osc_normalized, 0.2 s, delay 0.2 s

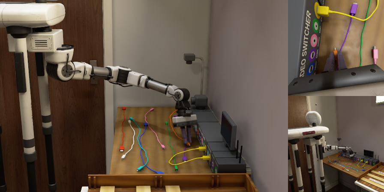R 842 -61 29, 13 -32 -94, -93 -36 -1, 12. Base. Camera 590 -1668 728, 2 96 -28, 100 -2 1

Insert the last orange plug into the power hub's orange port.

[-0.092, 0.153, 0.071, 0.000, -0.001, 0.207, 1.00, 0.000, 0.000, 0.000]
